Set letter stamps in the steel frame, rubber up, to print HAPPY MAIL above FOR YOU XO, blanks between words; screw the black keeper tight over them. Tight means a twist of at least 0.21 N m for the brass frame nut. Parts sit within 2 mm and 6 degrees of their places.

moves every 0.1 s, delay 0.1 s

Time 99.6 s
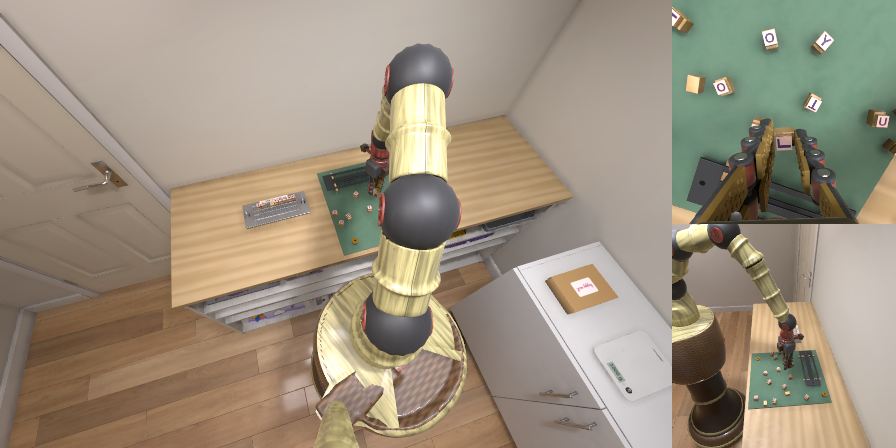C561 R541732416500600500429500430021e538577356

R451499493499456502500
R451498494499455501500
R451498494499454501500
R450498494499452501500
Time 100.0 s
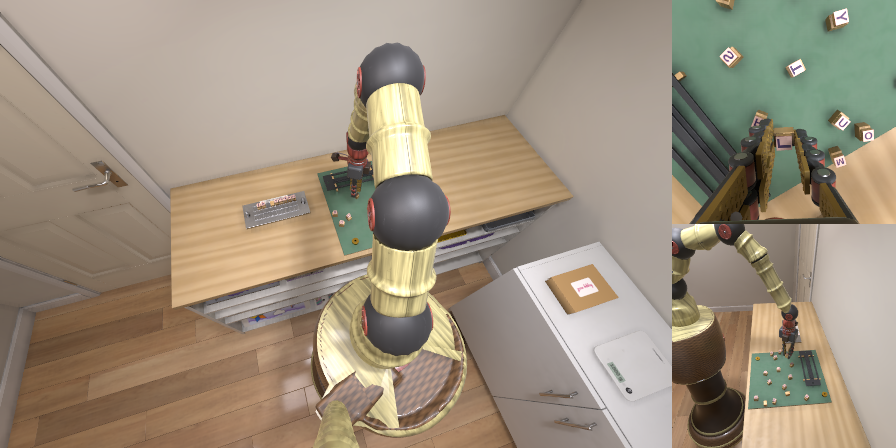C561 R522732414500600498482498402021e527577356

R450498494499451501500
R451498493499450501500
R451498493499450500500
R451499494499450500500
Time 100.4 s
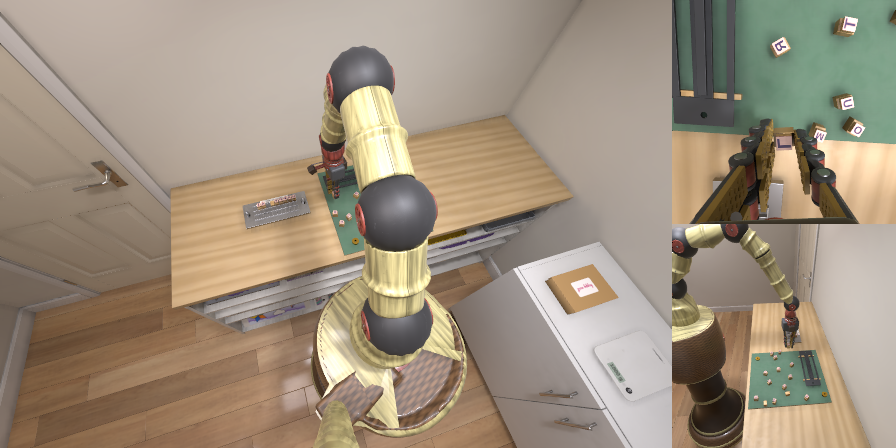C561 R502732412502600497547497412021e515577354

R451499495499449500500
R451498494499449500500
R451498494499449500500
R450498494500450500500
